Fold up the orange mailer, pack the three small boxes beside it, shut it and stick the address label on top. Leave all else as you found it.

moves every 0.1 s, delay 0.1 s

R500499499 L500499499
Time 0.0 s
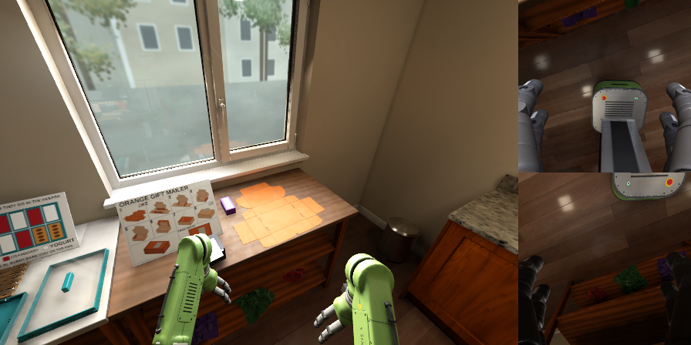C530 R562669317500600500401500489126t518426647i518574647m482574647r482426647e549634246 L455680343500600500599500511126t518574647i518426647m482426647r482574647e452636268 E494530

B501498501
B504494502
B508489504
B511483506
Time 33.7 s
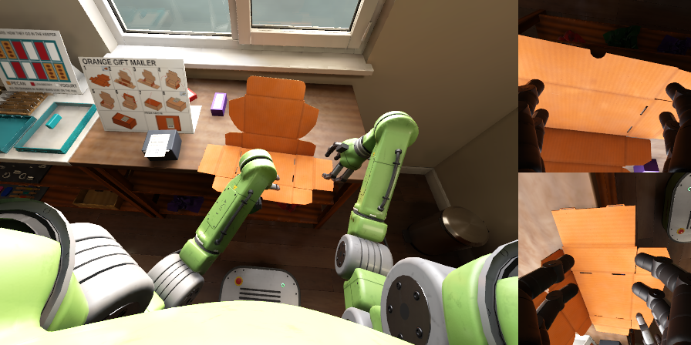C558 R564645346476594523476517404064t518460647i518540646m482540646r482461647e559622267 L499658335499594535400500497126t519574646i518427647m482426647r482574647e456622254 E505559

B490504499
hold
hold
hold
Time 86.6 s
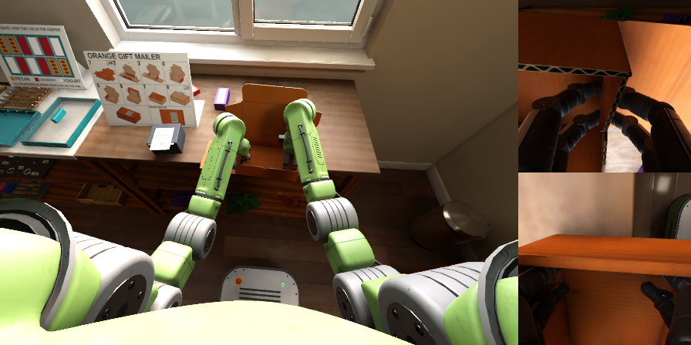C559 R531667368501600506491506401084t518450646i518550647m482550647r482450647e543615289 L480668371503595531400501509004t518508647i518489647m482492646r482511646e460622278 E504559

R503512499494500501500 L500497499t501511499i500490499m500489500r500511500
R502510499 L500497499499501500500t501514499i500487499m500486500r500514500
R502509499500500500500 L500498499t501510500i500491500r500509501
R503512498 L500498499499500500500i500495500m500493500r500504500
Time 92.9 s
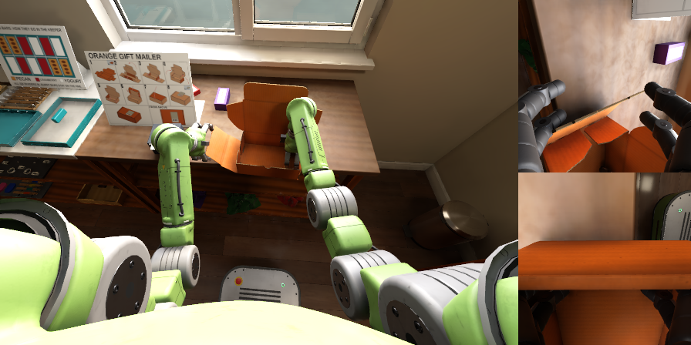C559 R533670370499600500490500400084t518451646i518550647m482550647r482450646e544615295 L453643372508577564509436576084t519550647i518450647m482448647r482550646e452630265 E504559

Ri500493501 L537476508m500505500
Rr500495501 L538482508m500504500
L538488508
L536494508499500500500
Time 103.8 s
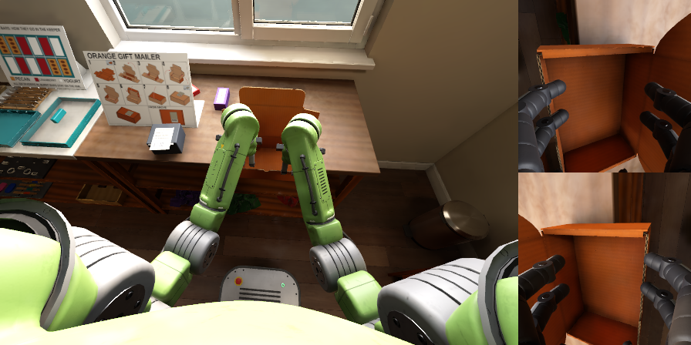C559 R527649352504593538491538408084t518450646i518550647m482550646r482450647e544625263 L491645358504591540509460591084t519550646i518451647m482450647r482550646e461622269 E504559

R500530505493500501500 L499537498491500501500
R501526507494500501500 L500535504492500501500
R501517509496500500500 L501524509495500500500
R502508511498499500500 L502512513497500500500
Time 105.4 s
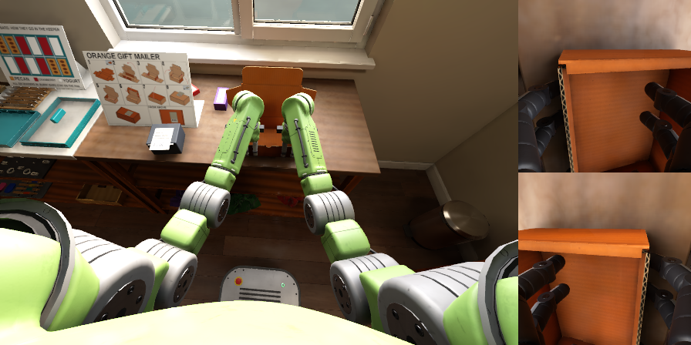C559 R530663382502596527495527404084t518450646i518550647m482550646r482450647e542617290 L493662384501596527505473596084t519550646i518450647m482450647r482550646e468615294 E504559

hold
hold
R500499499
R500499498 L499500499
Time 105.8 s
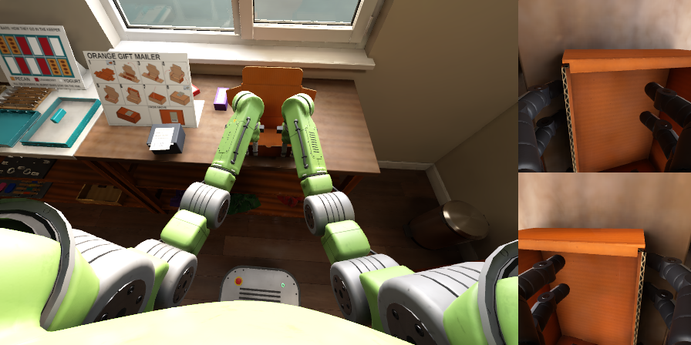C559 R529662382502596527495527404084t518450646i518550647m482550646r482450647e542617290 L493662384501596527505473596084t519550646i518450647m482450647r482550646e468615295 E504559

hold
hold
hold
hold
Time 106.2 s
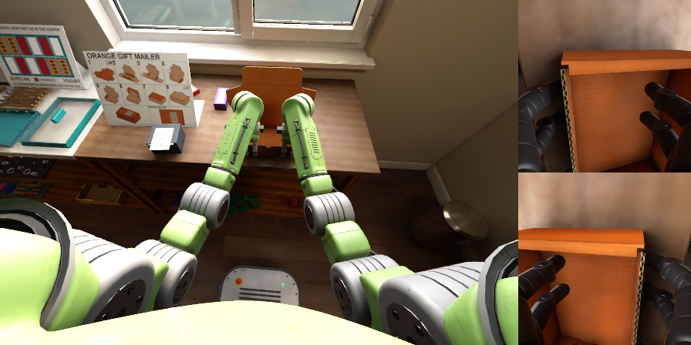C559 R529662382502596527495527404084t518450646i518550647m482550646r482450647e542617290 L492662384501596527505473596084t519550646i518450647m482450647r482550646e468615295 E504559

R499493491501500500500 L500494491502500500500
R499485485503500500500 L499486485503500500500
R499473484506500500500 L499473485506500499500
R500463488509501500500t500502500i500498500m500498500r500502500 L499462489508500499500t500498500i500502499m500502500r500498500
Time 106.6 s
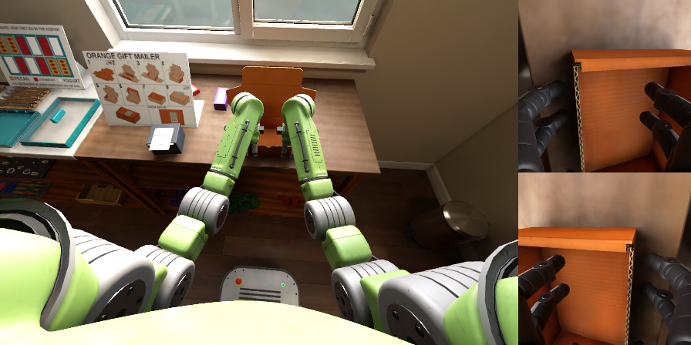C559 R529658378501595531495531405084t518450646i518550647m482550646r482450647e542619284 L492658380502595530505470595084t519550646i518450647m482450647r482550646e467617288 E504559

R503460490509503500500t500504500i500495500m500494500r500505500 L496459490509497499500t500496501i500503500m500504500r500495501
R507462490508506502500t500501500i500498500m500499500r500502500 L492462491508494497500t500492500i500509500m500510500r500489500
R512473489506510505500t500502500i500496500m500496500r500504500 L486475491505489495500t500499500i500503500m500502500r500497500e493502489
R517486488504514507500t500499500i500501500m500502500r500499500 L482486490503485493500t500502500i500498500m500498500r500503500e492505490
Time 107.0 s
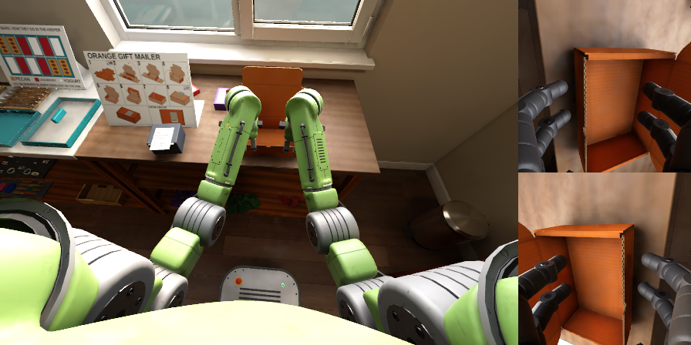C559 R531641375502590543488543410079t518453646i518547647m482547646r482453647e544619279 L490641377503590543498457590073t519545647i518455647m482456647r482543647e465617283 E504559

R519493487502517508500 L480493489501484492500i500496500
R519494486501517508500 L479494489500484492500
R519495486501516508500m500501500 L479494488500484492500r500501500
R519495487501516508500 L480495488501484492500
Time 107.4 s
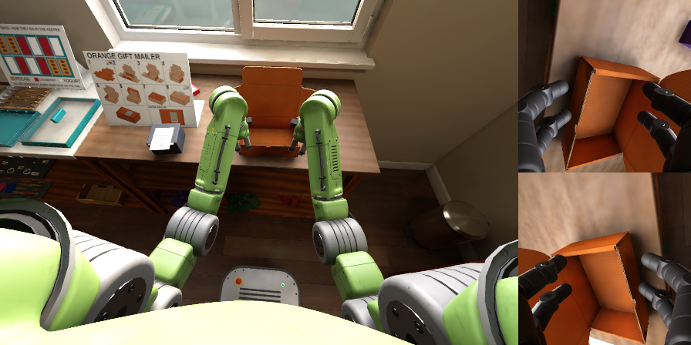C559 R539638369502589546462543418080t518452646i518548647m482548646r482453647e547619273 L481638373503589545471458586079t519548647i518453647m482453647r482548647e460618278 E504559

R519495487501517508500e506503490 L479495489501483492500
R517495487501515507500e505504491 L481495490500484492500
R511497492501509504500 L488497493500490495500
hold
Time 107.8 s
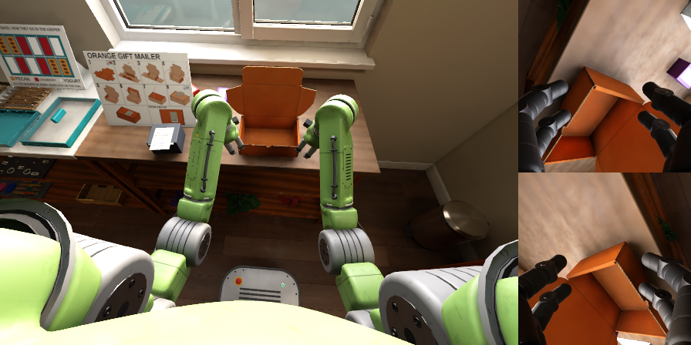C559 R547636364502588547440539430080t518452646i518548647m482548646r482452647e549621269 L473636369503588547447462576079t519548647i518453647m482453647r482548647e457619273 E504559

hold
hold
R506499498 L494500496498494498500
R513499496 L487499492496488496500
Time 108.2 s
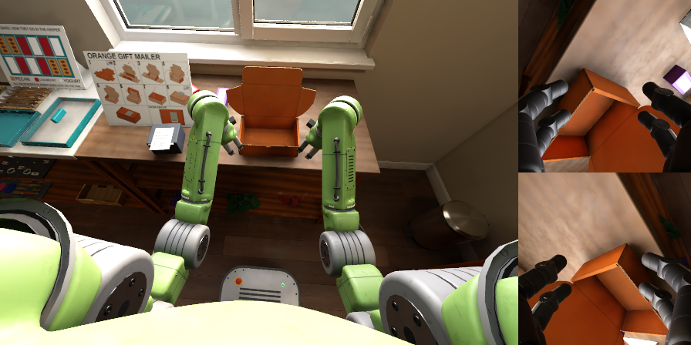C559 R548636364502588547439538431080t518452646i518548647m482548646r482452647e550621269 L472636368503588547445462575079t519548647i518453647m482453647r482548647e457619273 E504559

R518499495 L484499490495485495500
R520499495 L485499491495485495500
R523500495 L484499492494485496500
R524500495 L484499492494485496500
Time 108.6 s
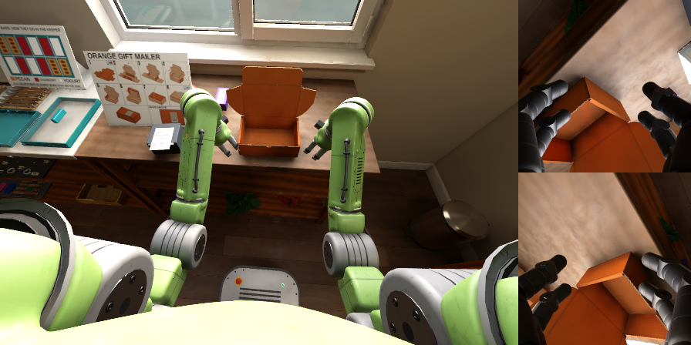C559 R556636363502588547439539431080t518452646i518548647m482548646r482452647e552621268 L466636365500591540428472563079t519548647i518453647m482453647r482548647e456616273 E504559

R525499495 L484500492495485495500
R525499494 L485499491495485495500
R525499494 L485499491495485495500
R525499494 L484499491495485496500
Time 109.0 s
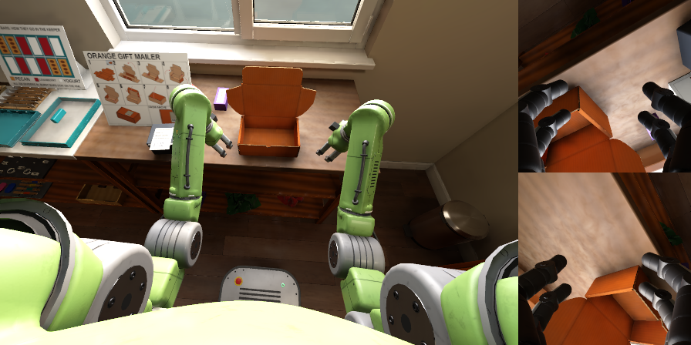C559 R567636361502588547439538431080t518452646i518548647m482548646r482452647e555621266 L459636361498594533413482547079t519548647i518453647m482453647r482548647e454612272 E504559

R525499495 L484499491494485496500e496495503
R525500495 L485499491494485495500e496497505
R524500495 L484500492495485495500e495497504
R521499495 L484500492495485495500e495497505
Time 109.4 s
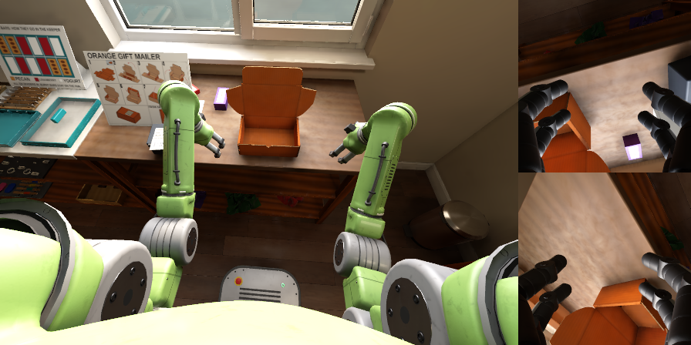C559 R578636359502588547439538431080t518452646i518548647m482548646r482452647e558621266 L452636357499597525404492527079t519548647i518453647m482453647r482548647e452610273 E504559

R518499496 L484499491495485495500e495497505
R515499496 L485499491495486496500e495496504
R508499497 L490499495497491498500
hold
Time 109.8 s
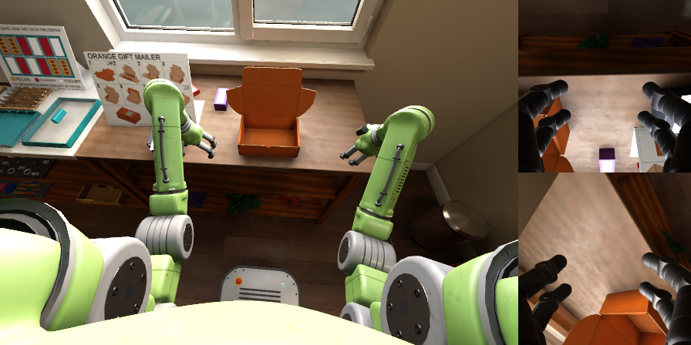C559 R585637358502588547439538431080t518452646i518548647m482548646r482452647e560621266 L446637354501598518400500506079t519548647i518453647m482453647r482548647e450610274 E504559

R500500499
hold
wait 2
L500499498
hold
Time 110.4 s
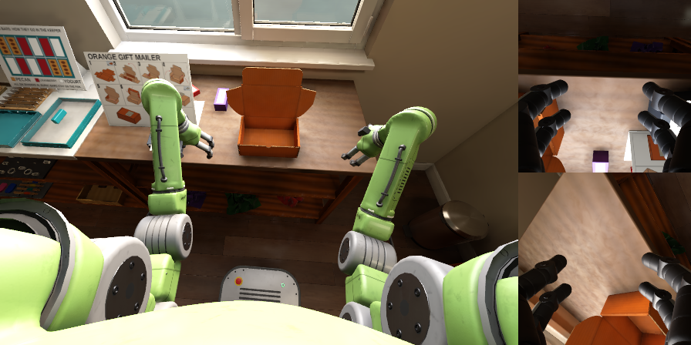C559 R585637358503588547439539431080t518452646i518548647m482548646r482452647e560621266 L446637354501598518400500505079t519548647i518453647m482453647r482548647e450610274 E504559

hold
hold
B502500500
B508501500
B517502501
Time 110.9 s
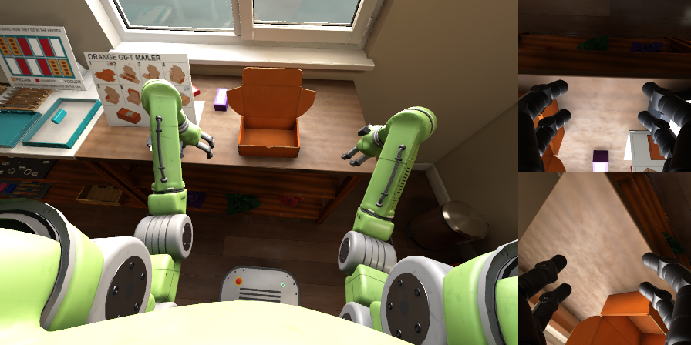C559 R585637358503588547439539431080t518452646i518548647m482548646r482452647e560621268 L446637354501598518400500505079t519548647i518453647m482453647r482548647e450610275 E504559

B527503501
R499501503 B535503501
B542504501
B548504501
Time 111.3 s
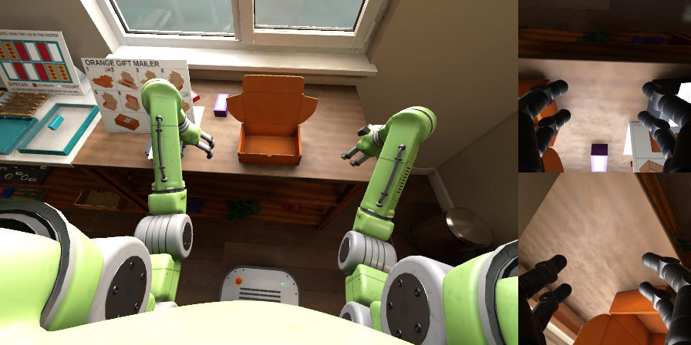C559 R585637358503588547439539431080t518452646i518548647m482548646r482452647e560621267 L446637354501598518400500505079t519548647i518453647m482453647r482548647e450610275 E504559

B552505501
B554505501
B555505502
B554505502
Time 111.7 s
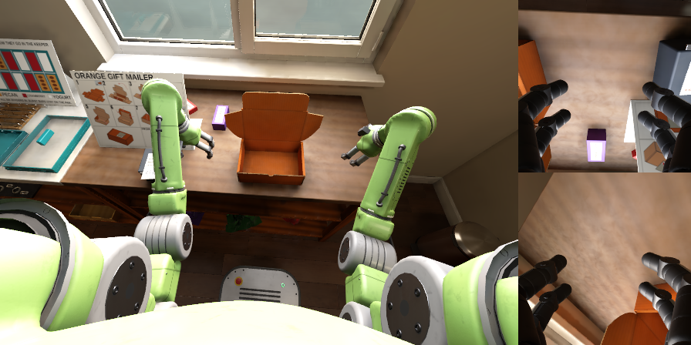C559 R585637358503588547439539431080t518452646i518548647m482548646r482452647e560621266 L446637354501598517400500505079t519548647i518453647m482453647r482548647e450610274 E504559

R500499499 B551505501
B547505501
B542504501
B535503501
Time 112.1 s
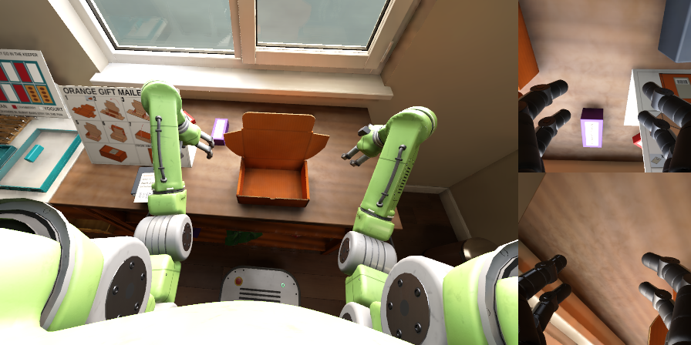C559 R585637357503588547439538431080t518452646i518548647m482548646r482452647e560621265 L446637353501598517400500505079t519548647i518453647m482453647r482548647e450610273 E504559

B527502501
L500498497 B518502501
B509501500
hold
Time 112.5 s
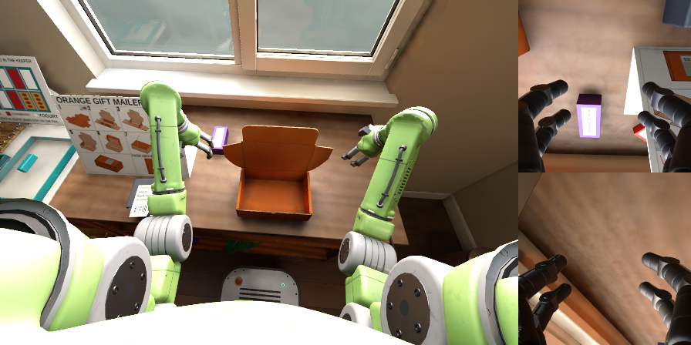C559 R585637357503588547439538431080t518452646i518548647m482548646r482452647e560621264 L445637353501598517400500505079t519548647i518453647m482453647r482548647e450610272 E504559

hold
hold
hold
hold
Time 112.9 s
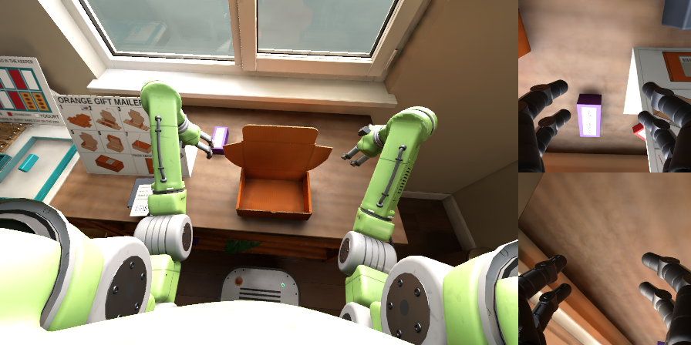C559 R585637358503588547439539431080t518452646i518548647m482548646r482452647e560621267 L446637354501598518400500505079t519548647i518453647m482453647r482548647e450610275 E504559

hold
hold
hold
L507501512
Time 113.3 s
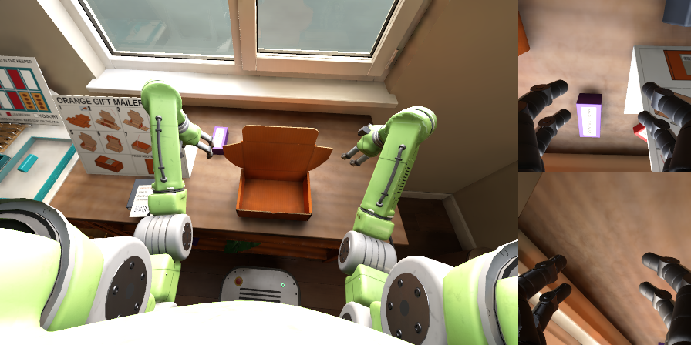C559 R585637358503588547439539431080t518452646i518548647m482548646r482452647e560621266 L446637354501598517400500505079t519548647i518453647m482453647r482548647e450610274 E504559

L514505527499501500500
L518507539
L519509545499501500500
L516510547
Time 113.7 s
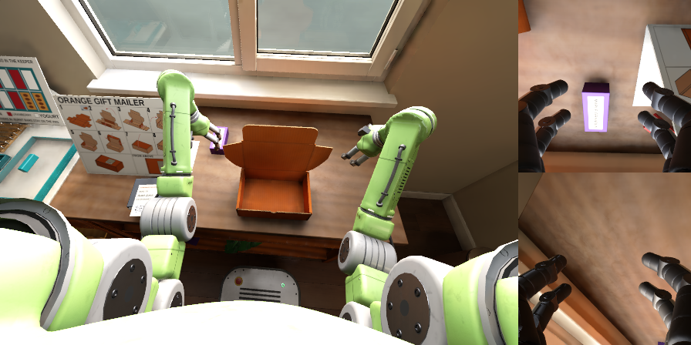C559 R585637358503588547439539431080t518452646i518548647m482548646r482452647e560621266 L452640369501599515400500507079t519548647i518453647m482453647r482548647e452608289 E504559

L511510547500501500500
L506510541
L503508534501500500500
L501504519
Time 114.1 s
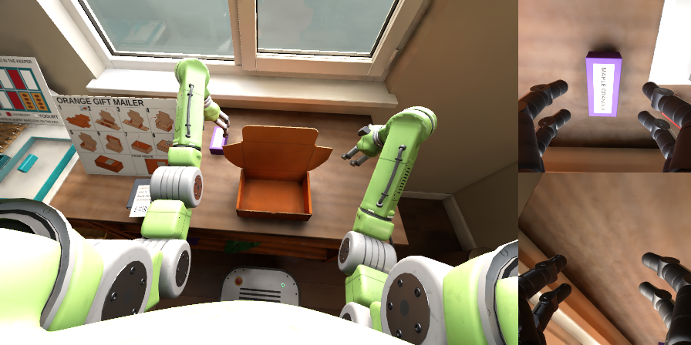C559 R585637358503588547439539431080t518452646i518548647m482548646r482452647e560621266 L456645387501599513400500507079t519548647i518453647m482452647r482548647e453603304 E504559

L500501507
hold
hold
L501513500
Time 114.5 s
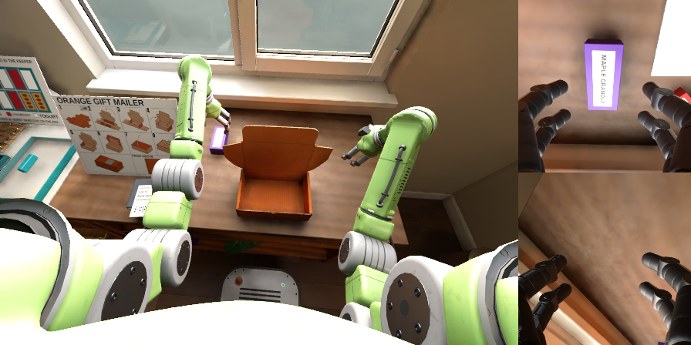C559 R585637358503588547439539431080t518452646i518548647m482548646r482452647e560621266 L456645389501599514400500507079t519548647i518453647m482452647r482548647e453603306 E504559

L502527502
L503532503
L503529504
L502524502
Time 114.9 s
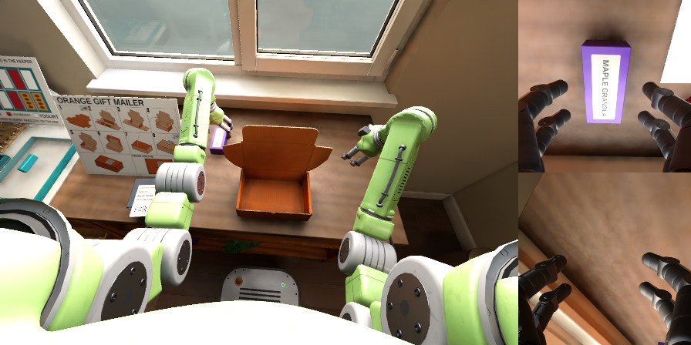C559 R585637358503588547439539431080t518452646i518548647m482548646r482452647e560621266 L457658391501599514400500507079t519548647i518453647m482452647r482548647e454608306 E504559

L500519501
L500516500
L500514501
L500508500
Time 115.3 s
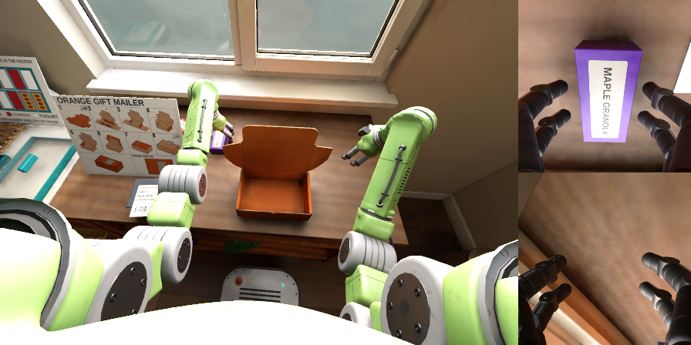C559 R585637358503588547439539431080t518452646i518548647m482548646r482452647e560621266 L457666392501599514400500507079t519548647i518453647m482452647r482548647e454610306 E504559

hold
hold
L500499499t500497500i500502500m500503500r500498500
Lt500492500i500508500m500508500r500492500
Lt500488500i500511500m500512500r500488500
